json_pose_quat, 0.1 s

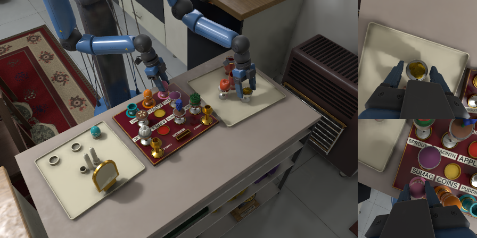R 391 30 75, 32 18 -93, 50 -87 1, 39. L 648 302 63, 34 0 -94, 0 -100 0, 70. Base. Camera 1229 -521 1029, -51 38 -77, 62 78 -2
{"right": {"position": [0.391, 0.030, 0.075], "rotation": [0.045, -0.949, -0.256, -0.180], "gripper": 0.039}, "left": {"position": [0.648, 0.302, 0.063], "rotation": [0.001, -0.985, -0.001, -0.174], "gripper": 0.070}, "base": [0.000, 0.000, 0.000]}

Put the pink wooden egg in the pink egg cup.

{"right": {"position": [0.391, 0.030, 0.073], "gripper": 0.034}, "left": {"position": [0.648, 0.302, 0.060], "rotation": [0.001, -0.985, -0.001, -0.175]}}
